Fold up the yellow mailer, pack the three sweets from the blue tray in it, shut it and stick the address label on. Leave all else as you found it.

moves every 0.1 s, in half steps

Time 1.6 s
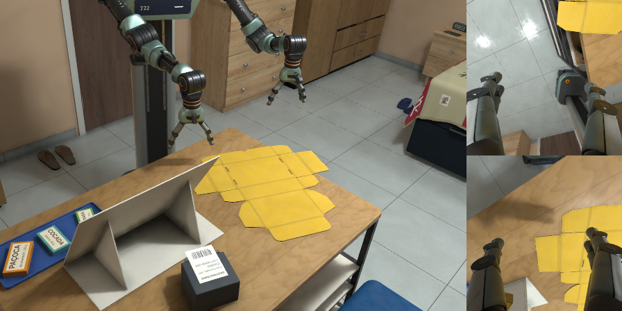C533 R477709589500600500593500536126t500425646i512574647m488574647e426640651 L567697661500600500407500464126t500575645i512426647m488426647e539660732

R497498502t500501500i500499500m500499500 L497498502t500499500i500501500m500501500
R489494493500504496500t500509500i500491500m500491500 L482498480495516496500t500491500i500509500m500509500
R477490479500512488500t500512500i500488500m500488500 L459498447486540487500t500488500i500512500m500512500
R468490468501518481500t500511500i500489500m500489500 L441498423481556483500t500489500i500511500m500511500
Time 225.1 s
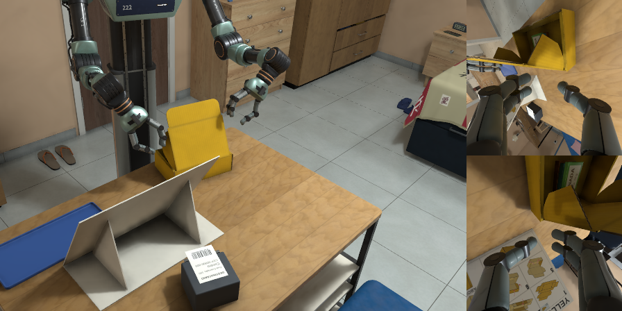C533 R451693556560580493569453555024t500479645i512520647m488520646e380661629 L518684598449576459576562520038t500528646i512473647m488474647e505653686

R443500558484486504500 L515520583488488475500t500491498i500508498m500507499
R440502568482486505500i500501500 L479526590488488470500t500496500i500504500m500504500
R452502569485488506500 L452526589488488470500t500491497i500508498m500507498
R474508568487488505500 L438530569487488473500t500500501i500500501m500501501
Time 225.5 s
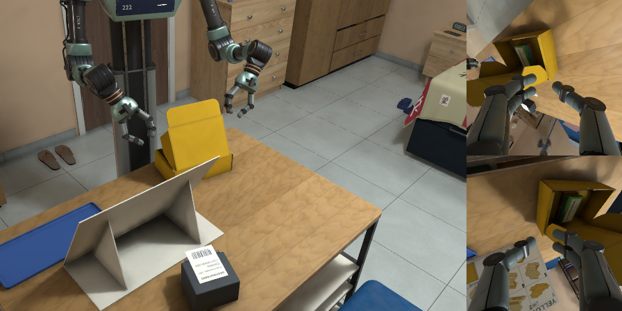C533 R440694570557581489565463567025t500478645i512521647m488521647e369668642 L513690617471580448586546522021t500519644i512481646m488481646e499666712

R502514565489488504500 L432534534488490475500i500499500
R526518554490490503500 L435534498491492480500m500498501
R543516535495494503500 L441532469495496487500m500499500
R539510517497498502500 L460522465499498494500
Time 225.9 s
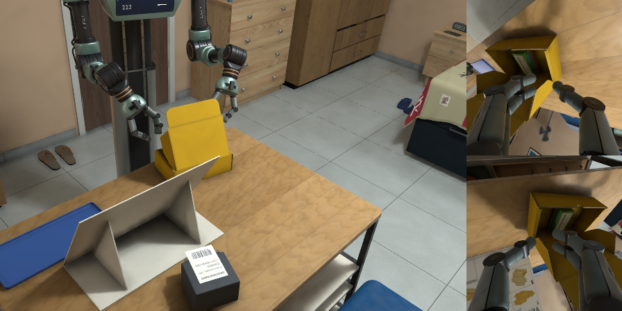C533 R446697580556582487561469573025t500478645i512521647m488521647e375670655 L500697615483580442590536524026t500522646i512479646m488479647e475671717

R520504507498498501500 L479510482
hold
R498496504
hold
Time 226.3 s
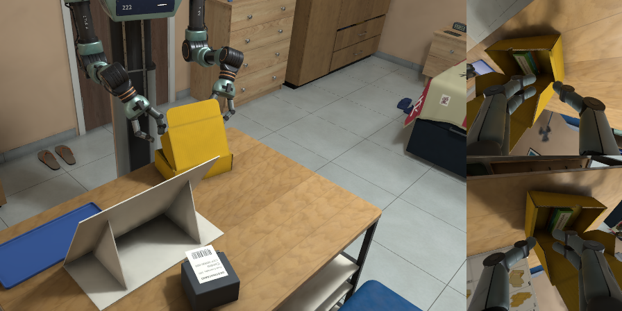C533 R447698581556582487561470573026t500478645i512521647m488521647e378670656 L499698614484580442590536525026t500522646i512479646m488479647e470671714

hold
L500498500
R499500498 L501500497
R499500498
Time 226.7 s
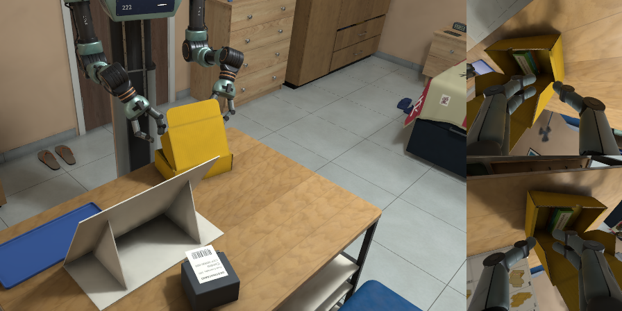C533 R447698580556582487561470573026t500478645i512521647m488521647e378670656 L499698613484580442590536525026t500522646i512479646m488479647e471671714

hold
hold
R510496490t500503500i500497500m500497500 L504494486t500497500i500503500m500503500
R521492477t500505499i500495499m500496499 L509492472499500498500t500494498i500503499m500504499
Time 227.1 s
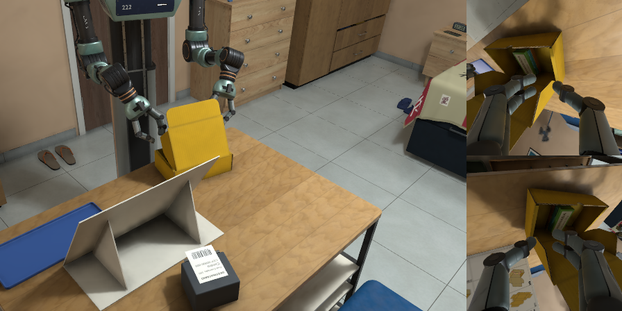C533 R448697579556582487561470573023t500480645i512520647m488520647e379670655 L500697611484580442590536524024t500521646i512480646m488480647e471671713

R527492471502500499500t500502500i500497500m500498500 L513492463t500497500i500503500m500502500
R527492471t500506498i500495498m500495498 L513492463t500494498i500504499m500505499
R525492472t500499500i500501500m500500501 L514490467t500501501i500501501m500500501
R523490476t500499501 L511490471
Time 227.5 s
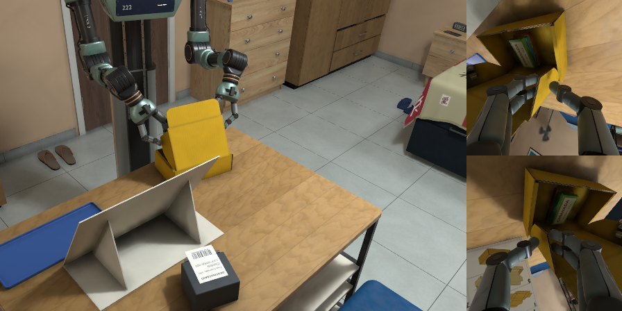C533 R455696572556582488561469573017t500483644i512517646m488517646e384667647 L503696603484580442590535524017t500517645i512483646m488483647e474670705

R514492488i500502501m500502501 L506492483
Lm500499500
hold
hold
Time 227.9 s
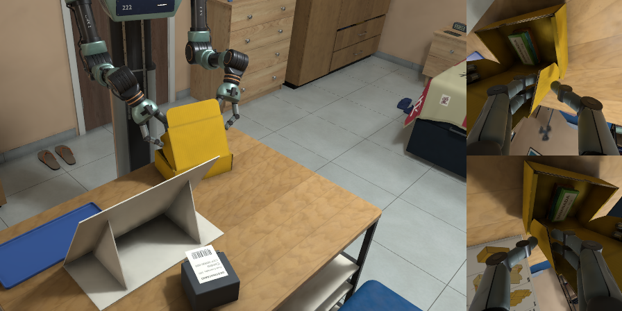C533 R456696570556582488561469573020t500481646i512518647m488518647e386667645 L503696601485580442590535524020t500519646i512482647m488482647e475669703

hold
Rt500505500i500496500m500496500 Lt500495500i500505500m500505500
Ri500495500m500495500 Li500506500m500506500
Rt500506500i500495500m500495500 Lt500495500i500506500
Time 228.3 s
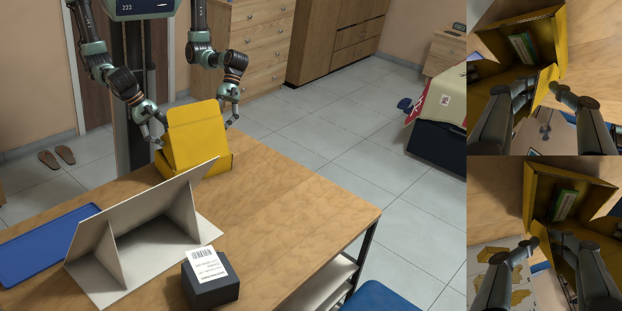C533 R456696570556582488561469573013t500485646i512515647m488515647e386667645 L503696601485580442590535524012t500515646i512486647m488486647e475669703

Rt500506500i500495500m500495500 Lt500495500i500506500m500506500
Rt500505500i500495500m500495500 Lt500495500i500506500m500506500
Rt500506500i500495500m500495500 Lt500495500i500506500m500503500
Rt500506500i500495500m500495500 Lt500495500i500502499m500500499
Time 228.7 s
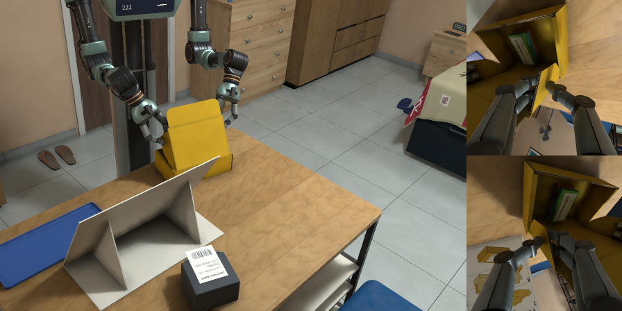C533 R456696570556582488561469573002t500491646i512510647m488510647e386667645 L503695601484580442590535524002t500510646i512491648m488489648e475669703

Rt500501500i500495500m500499500 Lt500497499i500504498m500505498
Rt500507497i500495498m500494498 Lt500486493i500513494m500515494
Rt500519489i500486493m500484492 Lt500475484i500523488m500524488
Rt500530481i500478487m500476487 Lt500470479i500527485m500528485
Rt500532478i500475485m500473485
Rt500530479 Lt500472481i500526485
Rm500473485 Lm500527485
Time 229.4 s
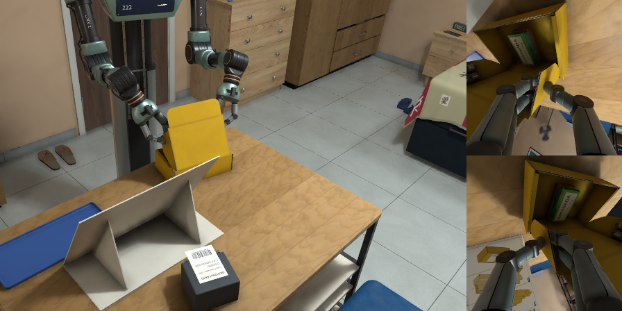C533 R456696570556582488561469573000t500494644i512508646m488509647e386667646 L503696601485580442590535524000t500506644i512493646m488491647e475669703

R499498503501502497500t500529480 L498498504500498500500
R503498505505508493500 L494500501497492506500
R505500509511516487500 L490500499493486516500
R504502511518524483500 L488502500490476524500
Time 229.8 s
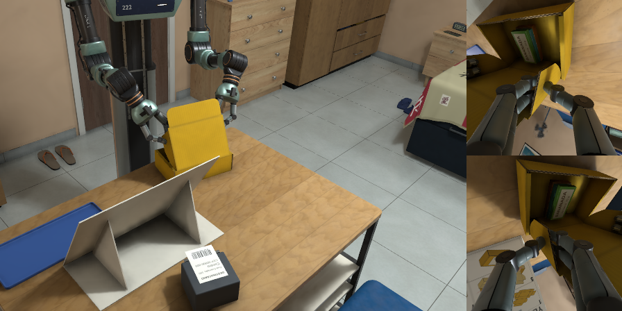C533 R457696571560579487565461565000t500494644i512508646m488509647e384667647 L502696601484577438585542531000t500506644i512493646m488492646e474669704

R502504512520528479500 L488506502490470526500
R497512515509518479500 L488512507487482517500
R492518514495506480500 L489520509480498505500
R490524510487500482500 L494526506479506496500
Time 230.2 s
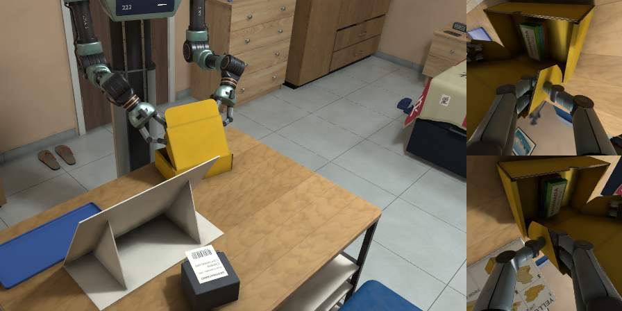C533 R456698574570569482565450557000t500495644i512508646m488510647e379670652 L500698602484568428578553533000t500505643i512492647m488491647e472671712

R493526504487500485500 L498528497482508492500
R495528496484502488500 L503530485484508488500t500474483i500528484
R500528491482504492500t500528482i500474485m500472484 L508530477485510486500
R502528487482506496500 L509530474487510485500
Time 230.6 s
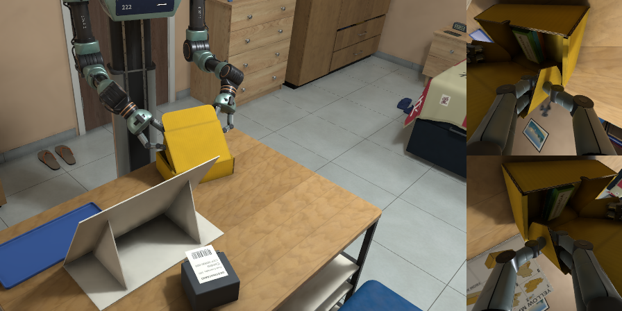C533 R455703573574562473562452562000t500495644i512508647m488510647e374671658 L501703599485561422584550523000t500505643i512492647m488491647e472671714

R502526487483508498500 L510528474489508485500
R503526489483506498500 L510528476491508484500
R501526493483502498500 L507528480490508483500
R501518497488500500500 L503522489494506490500
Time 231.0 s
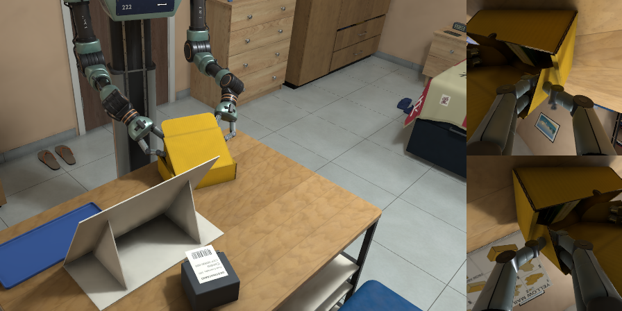C533 R456708570574555462564460565000t500495644i512508647m488510647e374671661 L503708594488555417590541514000t500505643i512492647m488491647e473671712

R500508500t500527483i500473484m500471484
L499506498
hold
Lt500481489i500522488m500522489
Lt500493497i500508497m500508497
L497504499t500501500i500499500m500499500
L497504502t500502500i500498500m500498500
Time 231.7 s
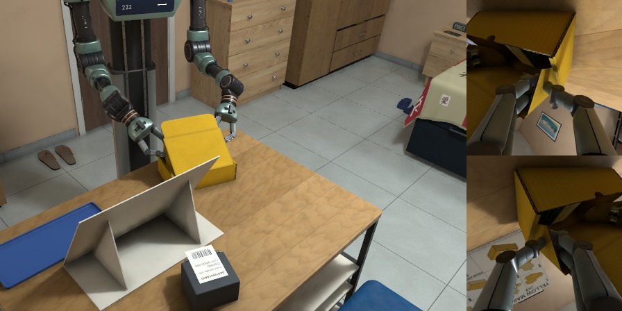C533 R456709570574554460564462566000t500495644i512508647m488510647e374671662 L504709594488554417591540512000t500506643i512490648m488489647e473671712

Lt500503500i500497500m500497500
L495502503t500504500i500497499m500497499
R501502502 L495496507t500515501i500487499m500488499
Rt500526484i500472483m500471483 L489488522t500527501i500481499m500482499
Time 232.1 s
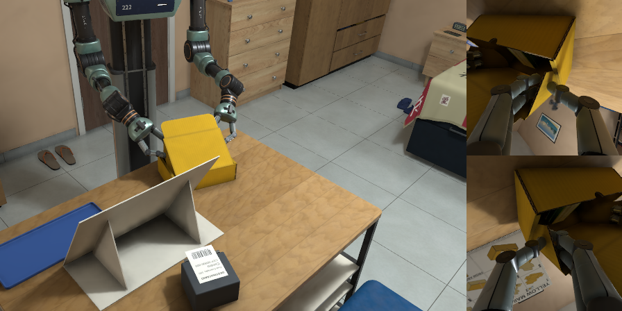C533 R456709569574554460564462566000t500496644i512508647m488510647e374671662 L503709595487555417591540512016t500516644i512484647m488483646e473671713

L486478540t500537500i500475500m500476500
L495476549t500531500i500473500m500473500
L515480547t500517500i500479500m500479500
L546486545
